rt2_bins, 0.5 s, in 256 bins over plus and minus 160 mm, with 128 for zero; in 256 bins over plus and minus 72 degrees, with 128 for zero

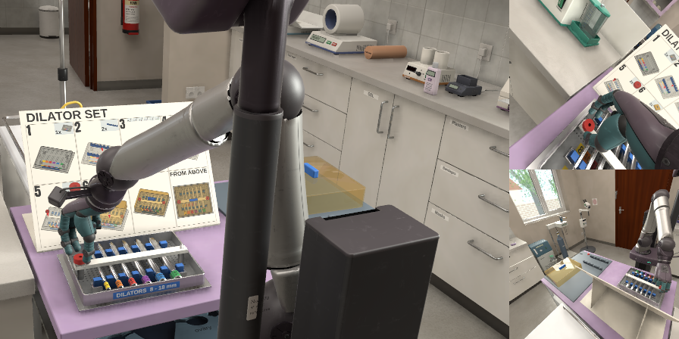R 462 216 65, 0 -1 -100, 96 27 0, 34, tips 15 22 124, 24 72 126, 6 72 125, -10 40 66, -21 39 60. Base. Camera -612 480 679, 80 -47 -36, -48 -87 8

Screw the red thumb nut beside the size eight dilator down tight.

0 126 131 127 127 129 179 163 128 128 128 128 128 128 128 128 128 128 128 128 128 128 128 128 128 128
